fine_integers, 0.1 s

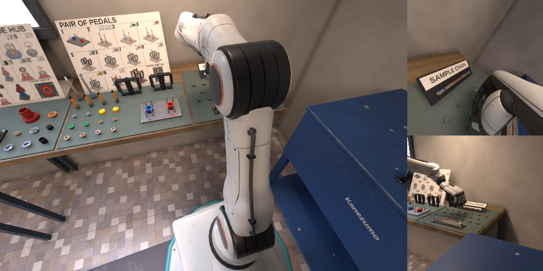R 656 -205 41, 5 -3 -100, 12 -99 4, 0, tips 24 54 154, 26 76 156, 10 62 96, -14 59 85, -30 55 76. Base. Camera 12 110 510, 59 -21 -78, -36 -93 -1
65579,-20528,4075,31020,1814,767,0,2444,5407,15418,2644,7649,15617,951,6225,9611,-1408,5887,8542,-2969,5544,7627,0,0,0

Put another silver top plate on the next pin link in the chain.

63822,-21525,4716,30829,4251,802,0,2483,5660,15315,2675,7394,15514,947,6236,9637,-1434,5919,8501,-2899,5539,7624,-4,-7,1
